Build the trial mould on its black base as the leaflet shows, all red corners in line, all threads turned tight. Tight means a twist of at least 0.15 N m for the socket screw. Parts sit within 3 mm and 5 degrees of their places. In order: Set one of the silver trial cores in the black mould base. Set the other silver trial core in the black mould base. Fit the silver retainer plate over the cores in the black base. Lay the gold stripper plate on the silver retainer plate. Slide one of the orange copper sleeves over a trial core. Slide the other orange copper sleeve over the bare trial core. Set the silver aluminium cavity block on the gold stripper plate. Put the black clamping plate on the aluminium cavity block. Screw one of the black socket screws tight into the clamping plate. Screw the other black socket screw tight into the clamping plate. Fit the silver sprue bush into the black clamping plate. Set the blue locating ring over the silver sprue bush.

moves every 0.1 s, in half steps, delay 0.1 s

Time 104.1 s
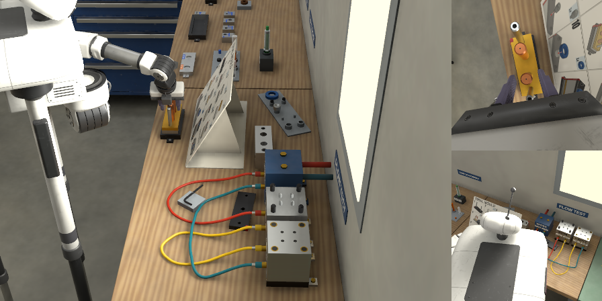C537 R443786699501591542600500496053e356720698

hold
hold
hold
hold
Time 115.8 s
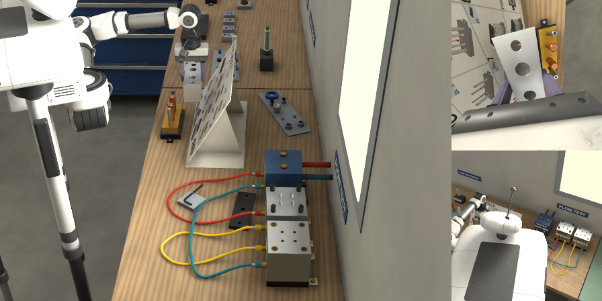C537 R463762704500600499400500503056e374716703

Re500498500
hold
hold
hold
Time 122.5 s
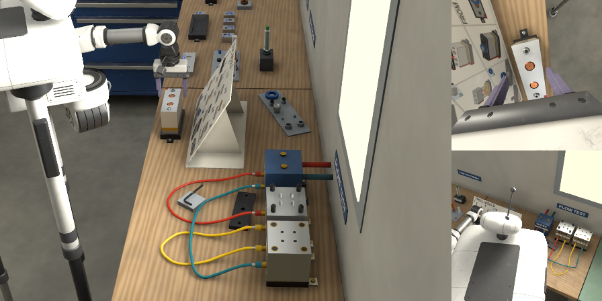C537 R446773698500600500400500505076e356724699

R550466395
R550470391
R549472390
R545470388e583454505
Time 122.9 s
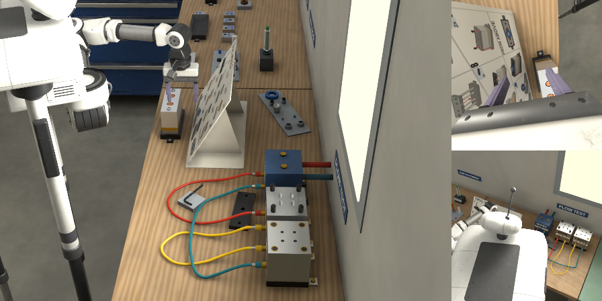C537 R456765676499600500400499505076e369716702

R542466389501502494500
R540460390505504487500
R537462391507506479500
R538470389507506470500e567476492
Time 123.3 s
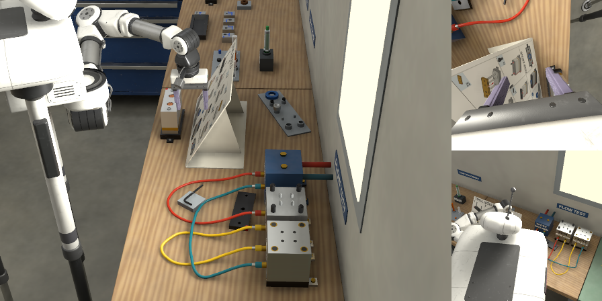C537 R465758653506600503400505507076e386706702

R542488389504506466500e581504500
R550512391500506466500
R557536395493506474500
R558548397490508484500
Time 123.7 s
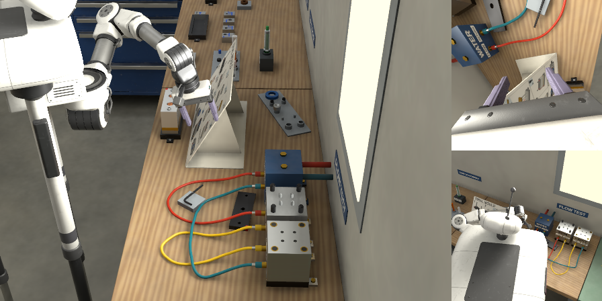C537 R475757630528596505405528511076e403703700

R557556404490508497500e631532469
R555562407493508510500e643550460
R555568409495508522500e643546442
R550568413500506534500e637534425
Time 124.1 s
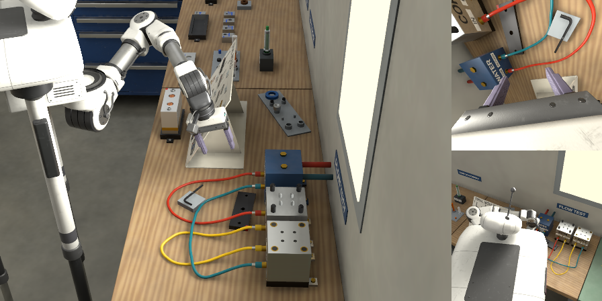C537 R487770609527596498405527515076e430708694

R547566419502506535500
R545564427503506529500
R539558439503504520500
R530550450502502513500
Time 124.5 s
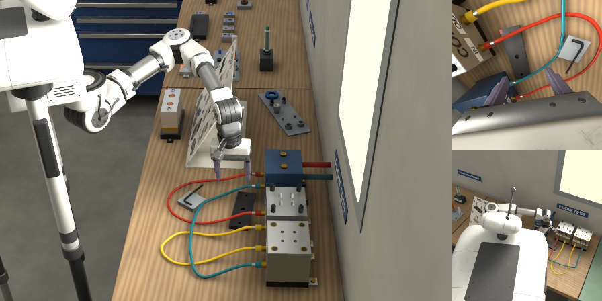C537 R497784593504600499402504519076e456715677

R523538465501502507500
R517528477
R511520488
R505512496
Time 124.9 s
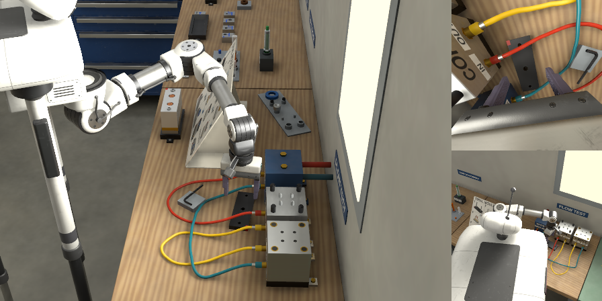C537 R501791586499600500402499520076e465720668

R501506498
R501502498
hold
hold
hold
